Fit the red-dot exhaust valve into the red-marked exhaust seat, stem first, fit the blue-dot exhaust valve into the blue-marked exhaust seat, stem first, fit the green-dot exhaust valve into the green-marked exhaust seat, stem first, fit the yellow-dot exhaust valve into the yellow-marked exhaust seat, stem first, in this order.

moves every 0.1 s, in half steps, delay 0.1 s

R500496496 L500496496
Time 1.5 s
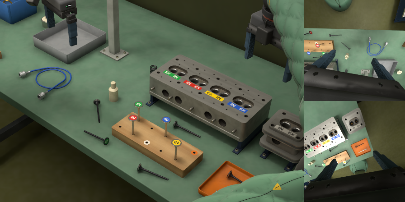C539 R573671501500600500562500421110e568634375 L441686559500600500438500578110e316650563

R510482484 L514508484501510497500
R524462463 L538528465505524493489
R540442446 L558546442506534490500
R545434439 L569558425506538490473e562488520
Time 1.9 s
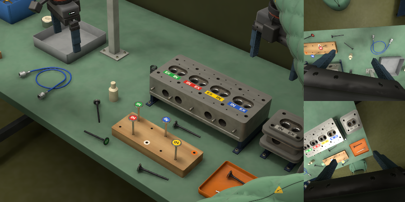C539 R577666496500600500562500422110e568633372 L447691555503600502447500585110e319649564

R543436443 L573568418505540488500e571488520
R534448452 L574572416505540488483e576490522
R520464470 L571572415503538487500e587500521
R507482487 L571572415501538488486e591500521
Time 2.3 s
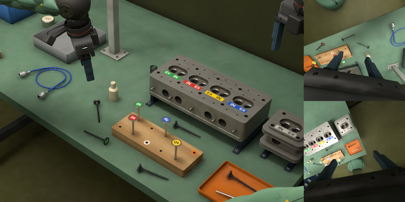C539 R585654485500600500562500422110e569629363 L462706538511599504474499597066e331647567

R500496496 L571572415501538488500e598504520
L572574412501540488489e606508518
R500498496 L569574411499540489500e608516515
L570574408499540489500e614522512
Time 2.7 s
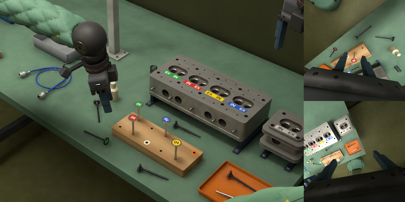C539 R586654485500600500562500421110e569628362 L477722520519598500502500600041e350647571

L565570416499540489500e609528508
L560568420497540490500e603530504
L551560432498534492500
L542548445499528494500
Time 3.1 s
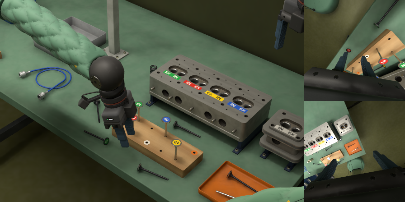C539 R586654485500600500562500422110e568628363 L491737503524597492531500595041e372651573

L527528464498518496500
L512510483
L500498496499502498500
L497496499
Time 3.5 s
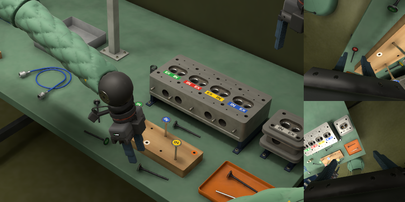C539 R586654485500600500562500422110e568628362 L496743497525596489541500591041e382655572

hold
hold
L501498497
R498496496 L498496496
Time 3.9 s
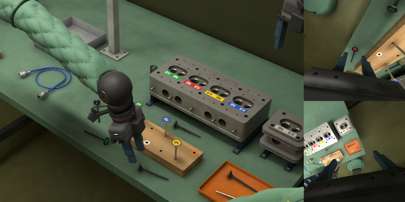C539 R586654485500600500562500421110e568628362 L496743497525596488541500591041e382655573

L498494496
hold
hold
L499498498
L499506498
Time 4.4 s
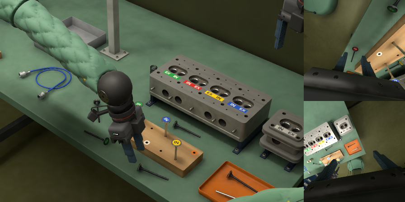C539 R585653485500600500562500422110e568628362 L496742497526596488541500591041e382655572

L503530496
L505554497501500502500e530526501
R499498498 L505558497
L503544496
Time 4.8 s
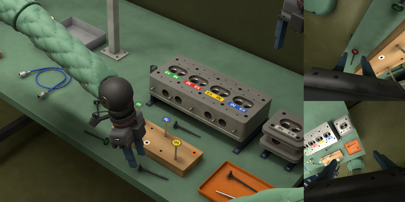C539 R585653485500600500562500422110e568628362 L496749497525596489541500591041e384658573

L500522496
hold
hold
L499496498502500499460
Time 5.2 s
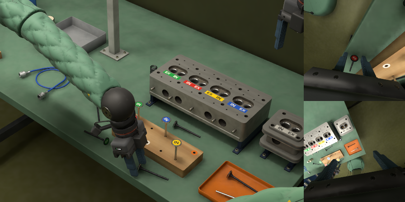C539 R586653485500600500562500422110e569628362 L497755497525596489541500591041e386661573

hold
L499498498500500500500
hold
hold
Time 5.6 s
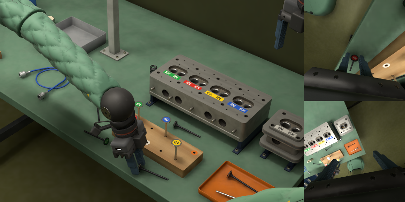C539 R586653485500600500562500422110e569628362 L497755497525596489541500591023e386661573

hold
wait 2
L495468498503486505500
L491440500504470512500
L491422505505458518500e521450492
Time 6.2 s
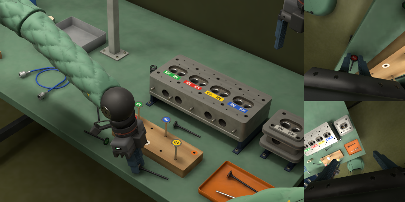C539 R586653485500600500562500422110e569628362 L496753497524597490537500593023e386660572

L490420512504452521500e525444487
L494418519503448523500e523448488
L497420524501446524500e524450486
L500426527499448525500
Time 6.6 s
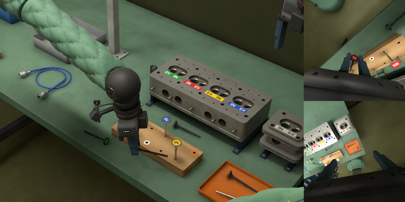C539 R585653485500600500562500422110e568628362 L495737500512599499504501600023e389648570

L504430530497448524500
L510434533493448526500
L517440534490450525500
L526444538488450524500e533488490
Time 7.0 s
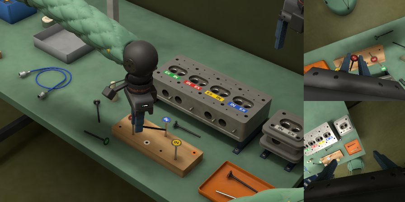C539 R586653485500600500562500422110e568628362 L496722506494600497466500594023e391640568

L531448543485450523500e531490491
L537450546482450522500e532498493
L540452549480450522500e535508494
L546456551477450521500e536516495
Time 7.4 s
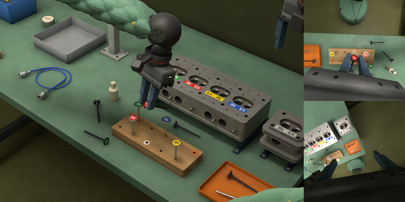C539 R586653485500600500562500422110e568628362 L502711515480596481434501575023e395636566

L548458550476452519500e537522497
L549462553472452516500e538528499
L549468552471454513500e536532500
L552474554470452511500e534540501
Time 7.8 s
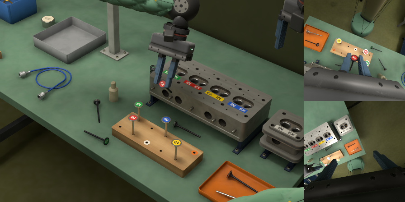C539 R586653485500600500562500422110e568628362 L513703527478587456411501546023e399639566

L555478555469454509500e534546501
L557486559465454506500e532554502
L557492561463454503500e532558502
L558502562464454500500e535566503
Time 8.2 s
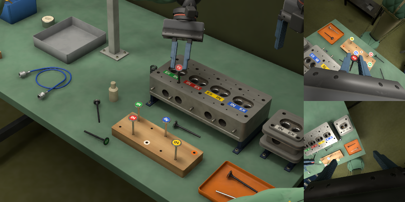C539 R586653485500600500562500422110e568628362 L525698539491572431401501514023e402646567

L558508562465456497500e532572502
L556514561466460495500e533572499
L553514556467462492500e535570498
L545512545473468491500
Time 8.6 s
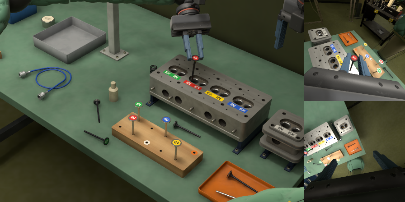C539 R585653485500600500562500422110e568628362 L537700553516552416402501482023e405658568

L532506533480476492500
L517502516491486496500
hold
L500496496500500500500
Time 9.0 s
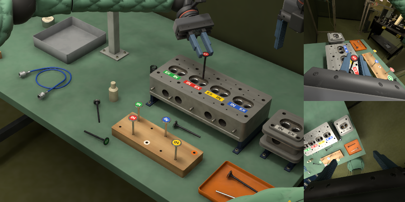C539 R585653485500600500562500422110e568628362 L545703561533538413407501465023e405666569

hold
hold
hold
hold
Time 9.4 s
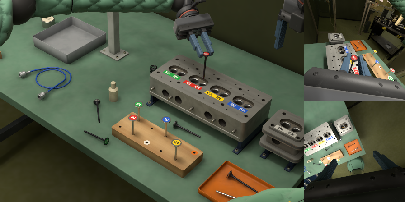C539 R585653485500600500562500422110e568628362 L545702561533537413407501464023e406666569

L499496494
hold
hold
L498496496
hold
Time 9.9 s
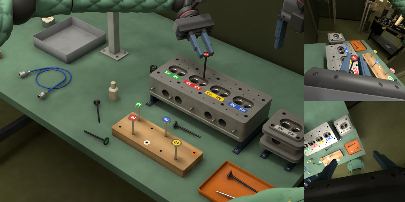C539 R585653485500600500562500422110e568628362 L545702561533537413407501465023e406666569

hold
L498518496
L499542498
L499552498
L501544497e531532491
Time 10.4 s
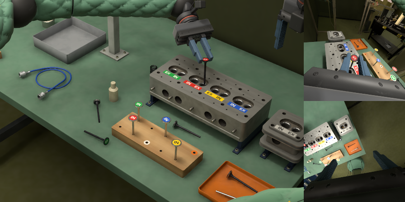C539 R585653485500600500562500422110e568628362 L545709561533537413406501465023e406669569

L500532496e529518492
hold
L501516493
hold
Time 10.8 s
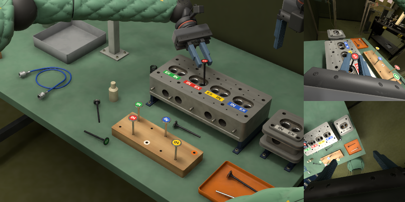C539 R585653485500600500562500422110e569628362 L545711561534536413407501464023e407671568

L501510493
L501494493
L500480491505500502500
L498476492510500502500
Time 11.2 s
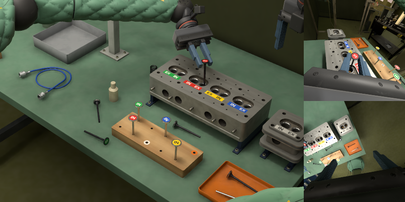C539 R586654485500600500562500421110e569628362 L545712561533537413407501464023e407671568

L497482495513500504500
L496490497517500507500
L498496496519500506500
hold
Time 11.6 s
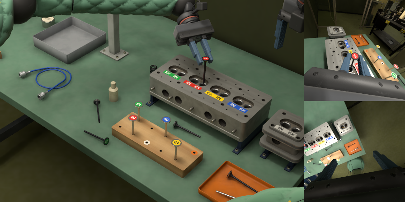C539 R585653485500600500562500422110e568628362 L545709561532547418407501465023e406666568

hold
hold
L499496498
hold
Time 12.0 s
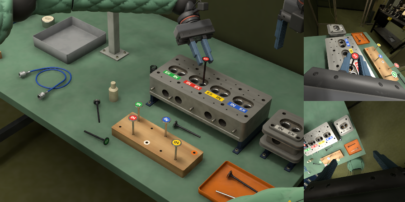C539 R586653485500600500562500422110e568628362 L545710561531550419407501464023e406664568

hold
hold
L499496498
L499496498
hold
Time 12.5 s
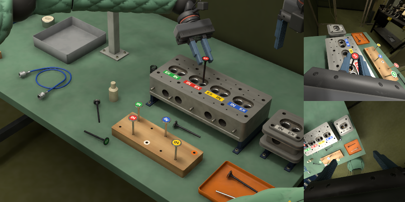C539 R585653485500600500562500422110e569628362 L545709561532550419407502465023e406664568

L498498496
L498510496
L499524498
L499532498502500499500
L499528498e529522492
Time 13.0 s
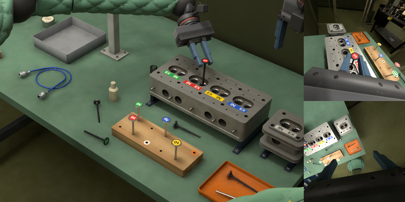C539 R585653485500600500562500422110e568628362 L545712561531550419407501465023e406665568

L498516496e529514492
L500502496
hold
hold
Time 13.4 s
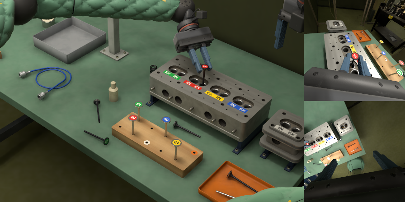C539 R585653485500600500562500422110e568628362 L545717561532550419407502465023e406666568

hold
L499498498
L499502498
L498504496
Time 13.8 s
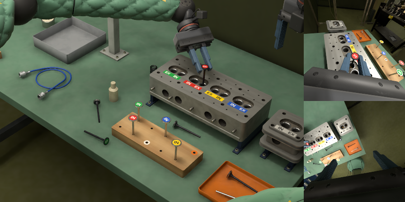C539 R585653485500600500562500422110e569628362 L545717561532550419407502465023e407666568

L498504496
L498504496
L499504498
L499506498
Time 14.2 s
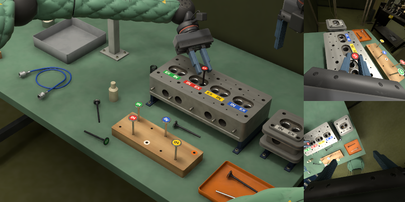C539 R585653485500600500562500422110e569628362 L545718561532550420407502465023e407667568

L498506496
L498506496
L498506496
L498506496501500502500
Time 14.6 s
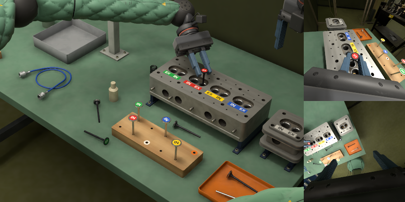C539 R585653485500600500562500422110e569628362 L545720561532550420407502465023e407668568

L498506496
L498508496
L498508496
L498506496
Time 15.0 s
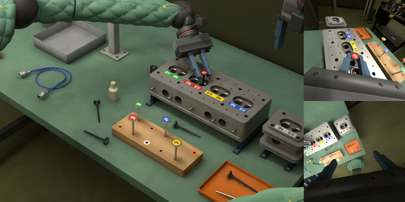C539 R585653485500600500562500422110e569628362 L545723561532550420407502464023e407669568

L498508496
L498508496
L498506496
L498504496
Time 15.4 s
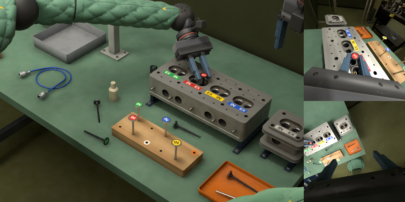C539 R585653485500600500562500422110e569628362 L545725561532551420407502464023e407670568

L498502496500500500517
hold
hold
hold
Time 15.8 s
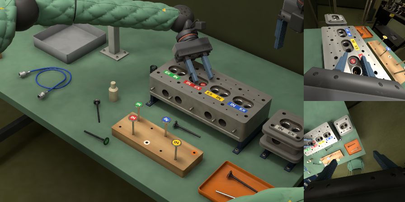C539 R585653485500600500562500422110e569628362 L545726561532550420407502464040e407671568

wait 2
L472490503512486505500
L443484511524470512500e424446518
L413474519533460517500e393416518
R496494496 L402472518536454522500e389420511
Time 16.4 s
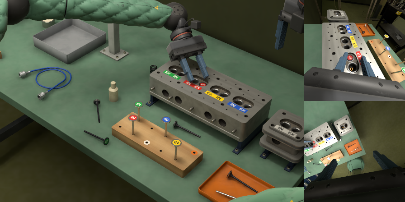C539 R586654485500600500562500422110e569628362 L539725563537558428411501455040e397665571

R498498496 L395472522537450528500e389444507
L399476522534450532500e409466501
L403480522531448534500e427466497
R504500498 L408486517524446535500e450448489
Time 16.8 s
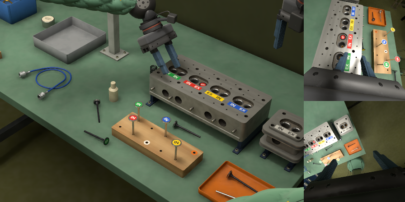C539 R585653484500600500562500421110e568628362 L518720567544581461432502427040e370650573

L410490512518444536500
L409494510515442535500e474456488
L411500507511440535500e482486496
L419508503506440533497e489506501
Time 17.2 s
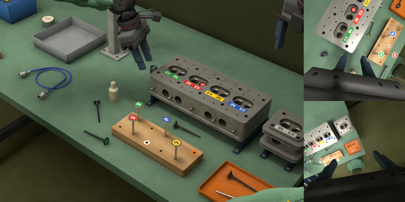C539 R586654485500600500562500422110e569628362 L498718571532594490467501406040e356639570

R499498498 L422518501502438530500e496508502
L428522499498436528500e498522505
L433526496497434524500
L436530492495434521500
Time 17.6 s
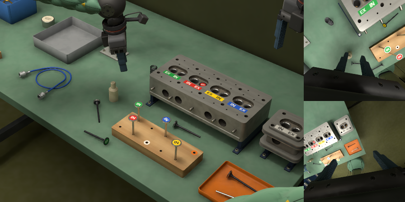C539 R585653485500600500562500422110e569628362 L482721572513599502512501401037e350641570

R498496496 L439528490492434520500
L445528492491434518497e499534507
L451530491489434514500
L453532492487432513500
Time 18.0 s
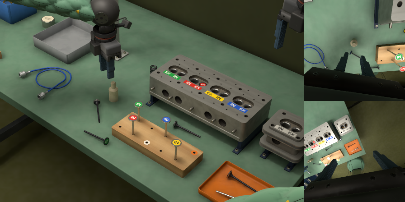C539 R585653485500600500562500422110e569628362 L470728571499600500557501418037e345645570

L462528492486434512500
L470526493487434509500
L481524494486434507500e504512503
R499498494 L492524493485436505500
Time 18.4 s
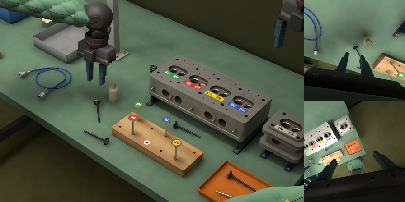C539 R585653485500600500562500422110e569628362 L461735570494599488590500455034e341651570

L502520495486440503500
L505518497487444500500
L504512498491454500500
L503510496493464499500
